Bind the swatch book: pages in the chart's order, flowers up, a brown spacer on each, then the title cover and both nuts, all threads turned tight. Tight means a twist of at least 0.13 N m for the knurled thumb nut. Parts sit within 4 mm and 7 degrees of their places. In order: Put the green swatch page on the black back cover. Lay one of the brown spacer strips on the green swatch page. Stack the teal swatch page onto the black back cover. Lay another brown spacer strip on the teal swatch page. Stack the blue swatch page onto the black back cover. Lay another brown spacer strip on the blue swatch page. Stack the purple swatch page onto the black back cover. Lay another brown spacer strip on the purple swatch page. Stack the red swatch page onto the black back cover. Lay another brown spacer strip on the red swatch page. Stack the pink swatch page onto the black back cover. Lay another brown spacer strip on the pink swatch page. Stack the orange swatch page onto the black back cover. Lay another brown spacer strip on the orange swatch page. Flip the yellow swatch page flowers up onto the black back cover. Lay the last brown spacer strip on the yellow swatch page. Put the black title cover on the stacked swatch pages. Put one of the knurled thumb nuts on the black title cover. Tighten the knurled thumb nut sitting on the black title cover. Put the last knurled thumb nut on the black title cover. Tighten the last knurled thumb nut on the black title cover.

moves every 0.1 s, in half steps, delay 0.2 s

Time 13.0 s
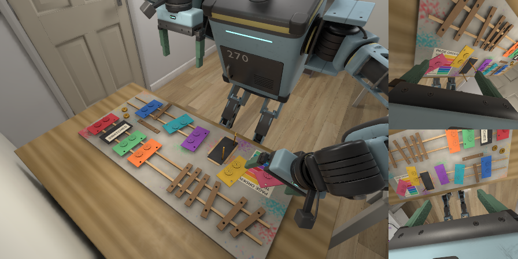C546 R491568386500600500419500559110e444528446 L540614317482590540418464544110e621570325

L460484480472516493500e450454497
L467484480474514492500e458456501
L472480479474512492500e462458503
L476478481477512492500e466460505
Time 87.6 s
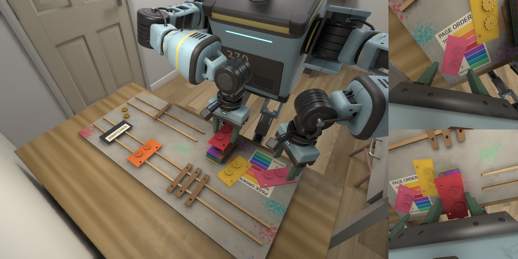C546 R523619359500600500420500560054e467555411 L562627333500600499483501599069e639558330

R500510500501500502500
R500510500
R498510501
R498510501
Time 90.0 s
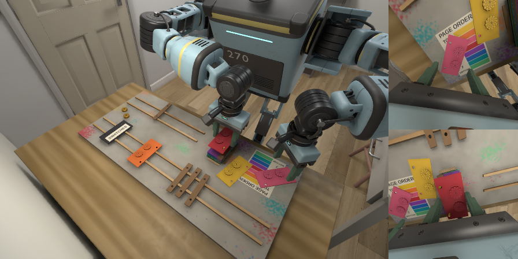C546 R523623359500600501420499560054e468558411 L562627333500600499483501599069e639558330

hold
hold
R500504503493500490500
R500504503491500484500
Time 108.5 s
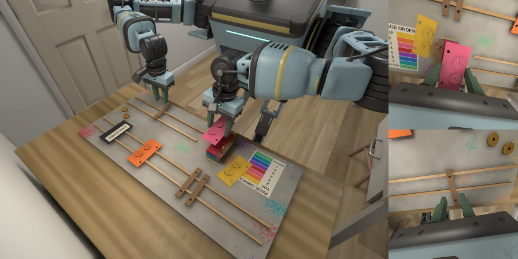C546 R465623410499600500414499550031e425558475 L514618366493599492423500564054e583550330

L471510522495500506500
L486508508
L497502502498500501500
L500500500
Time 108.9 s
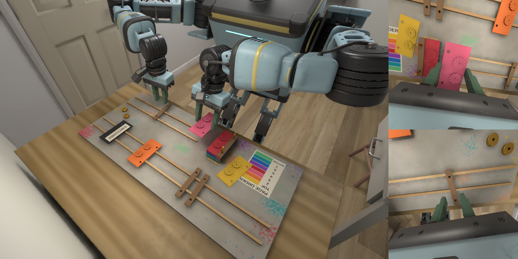C546 R465623410499600500414500550031e425558475 L506619371488599488423499564054e575551333

L500500500
hold
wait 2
L516500488e520490493
L535500474
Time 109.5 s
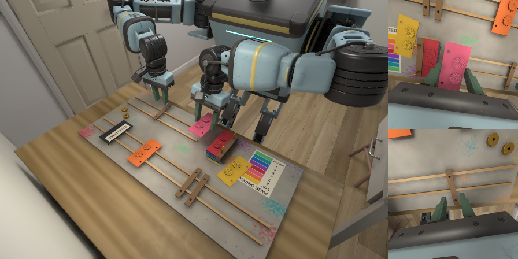C546 R465623410499600500414500550031e425558475 L506619371488598487423499564054e575551333

L557500455502498499500
L569502446
L557506455
L534512475500500497500
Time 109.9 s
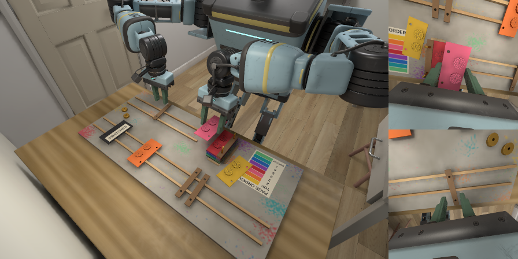C546 R465623410499600500414500550031e426558475 L515619364489599488423499564054e588550329

L513510490
L502504496
hold
hold
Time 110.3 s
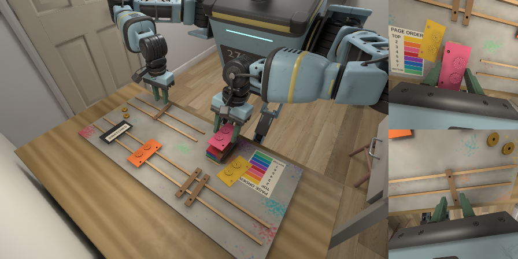C546 R465623410499600500414500550031e426558475 L522621359490599488423500564054e593551327

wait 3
L500502500
L500506500500498500500
L501510502
L501510502
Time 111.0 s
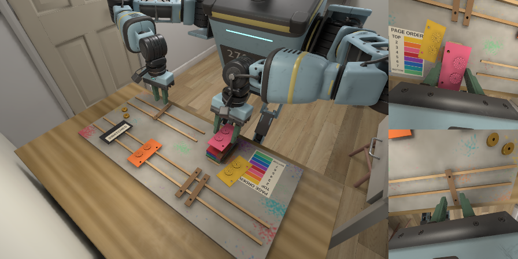C546 R465623410499600500414500550031e426558475 L522622359490599488422500563054e593552327

L500512500
L500500500
hold
hold
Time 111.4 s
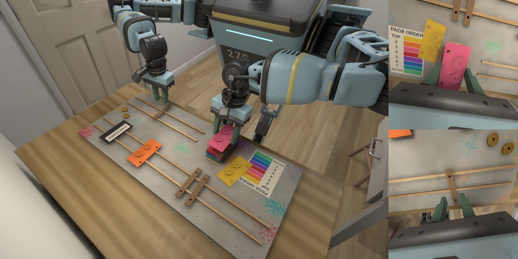C546 R465623410499600500414500550031e426558475 L522622359490599488422500563054e593552327

hold
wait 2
L488486511
L471474524
L447476539498500501500
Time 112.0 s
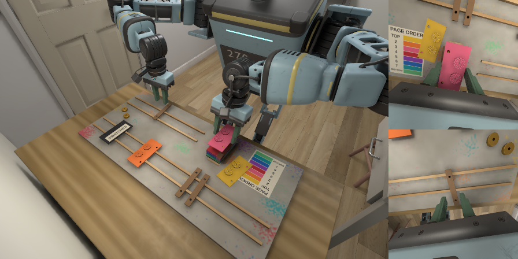C546 R465623410499600500414500550031e426558475 L521622359490599488422500563054e592552327

L431488551
L439500545498500501500e428498527
L460508530e453496520
L482506513e479498508
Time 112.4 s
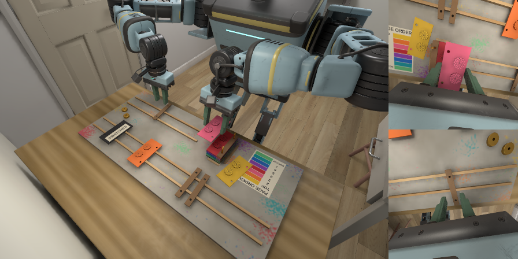C546 R465623410499600500414499550031e426558475 L510618369490599487422500563054e577550332

L495502504
hold
hold
hold
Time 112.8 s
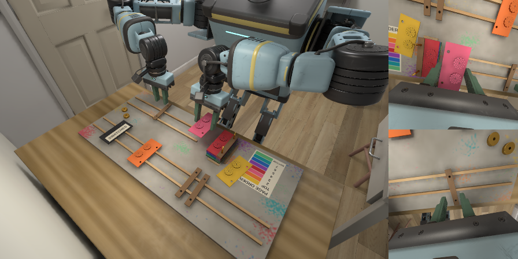C546 R466624410499600500414500550031e425559475 L506619371489599487422500563054e574550334

hold
hold
L516500488
L535500474
L557500455501502502500
